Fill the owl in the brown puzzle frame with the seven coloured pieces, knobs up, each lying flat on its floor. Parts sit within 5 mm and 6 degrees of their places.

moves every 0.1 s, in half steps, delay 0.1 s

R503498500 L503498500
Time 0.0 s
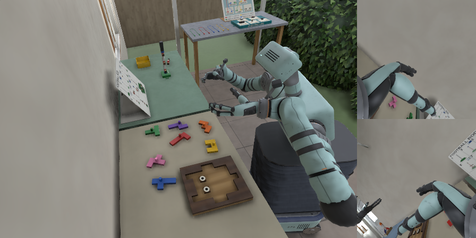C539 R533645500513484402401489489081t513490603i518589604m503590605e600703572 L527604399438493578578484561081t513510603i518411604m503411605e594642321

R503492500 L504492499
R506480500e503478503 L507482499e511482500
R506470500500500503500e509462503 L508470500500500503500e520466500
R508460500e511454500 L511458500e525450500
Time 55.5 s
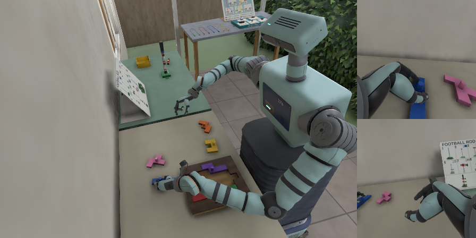C539 R487680478484564425402500521020t513517605i513562605m505536563e572652556 L461706393466560572590500543021t513485604i513440605m505463562e566684346

Lt500496500i500502501m500500501
Lt500496500
Lt500496500i500504500
Lt500496500i500505500
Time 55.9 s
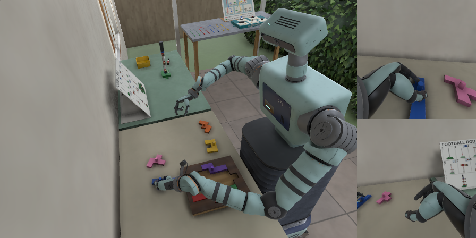C539 R487680478484564425402500521020t513517605i513562605m505536563e572652556 L461706393466560572590500543015t513481604i513443605m505464562e566684346

Lt500496500i500505500
Lt499496500i500505500
Lt499496500i500505500
Lt499496500i500505500
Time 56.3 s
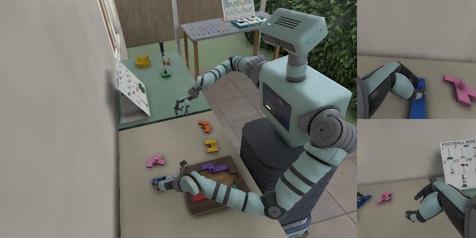C539 R487680478484564425402500521020t513517605i513562605m505536563e572652556 L461706393466560572590500543008t513476604i513449606m505463563e566684346

Lt500496500i500503500
Lt501496499i501505498m500500499
Lt501492497i502509496m500500497
hold
L501488499t500491497i501509497m500500497
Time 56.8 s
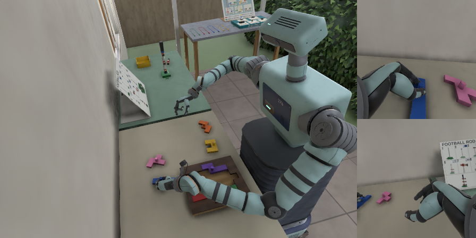C539 R487680478484564425402500521020t513517605i513562605m505536563e572652556 L461706393466560572590500543004t513474605i514452605m505463562e566684346

L501476499m500500497
L503464500t501491498
L503454500m500500497
L504454499
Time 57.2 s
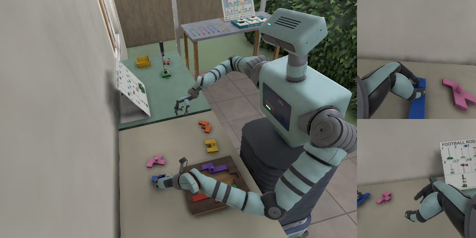C539 R487680478484564425402500521020t513517605i513562605m505536563e572652556 L461702393466560572590500544004t512474604i513452605m505463558e566683345

L504460499
L501474499m500500498
hold
hold
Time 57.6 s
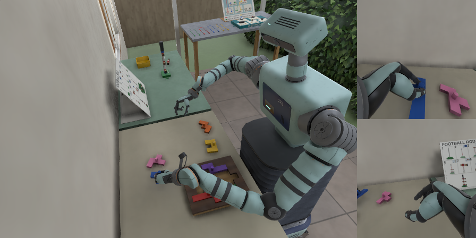C539 R487680478484564425402500521020t513517605i513562605m505536563e572652556 L461694393466560572590500544004t512474604i513452605m505463556e565682344

Lm500500498
L506496500
L527492501500496500500
L552486504500490500500
L579486505501484499500e559542508
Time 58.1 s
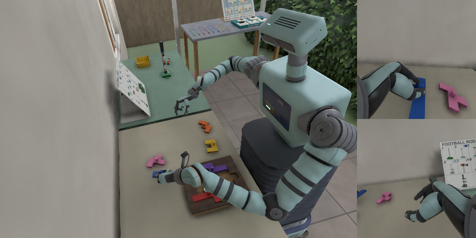C539 R487680478484564425402500521020t513517605i513562605m505536563e572652556 L464693394464561571589499546004t512474604i513452605m505463554e567684344

L599488508503482497500
L608492508500480497500
L606498506500480497500
L593506508503482497500
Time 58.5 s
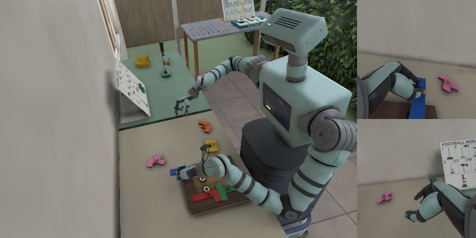C539 R487680478484564425402500521020t513517605i513562605m505536563e572652556 L486691395455561565581498558004t512474604i513452605m505463554e583694348

L575516507503484497500e571524528
L548524503500488497500
L524528501
L510518501501498499500
